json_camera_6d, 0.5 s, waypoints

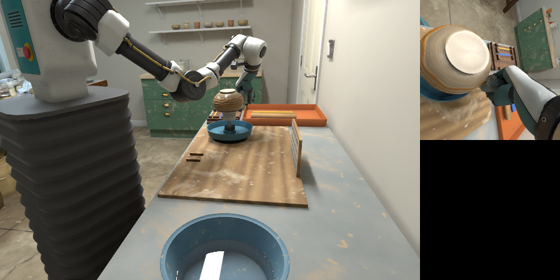R 165 -162 1118, 34 90 28, -53 -6 84, 0, tips 15 47 121, 23 58 125, 4 57 125, -12 53 121, -27 55 109. Base. Camera 412, -5 -93 -36
{"arm": {"position": [0.165, -0.162, 1.118], "rotation": [-0.775, 0.434, -0.459, -0.534, -0.060, 0.843], "gripper": 0.000, "thumb": [0.015, 0.047, 0.121], "index": [0.023, 0.058, 0.125], "middle": [0.004, 0.057, 0.125], "ring": [-0.012, 0.053, 0.121], "little": [-0.027, 0.055, 0.109]}, "base": [0.000, 0.000, 0.000]}

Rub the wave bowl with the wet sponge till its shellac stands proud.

{"arm": {"position": [0.122, -0.191, 1.142], "rotation": [-0.613, 0.543, -0.575, -0.687, -0.007, 0.726], "gripper": 0.000, "thumb": [0.018, 0.066, 0.111], "index": [0.020, 0.041, 0.118], "middle": [0.005, 0.049, 0.121], "ring": [-0.012, 0.052, 0.121], "little": [-0.027, 0.055, 0.109]}, "base": [0.000, 0.000, 0.000]}
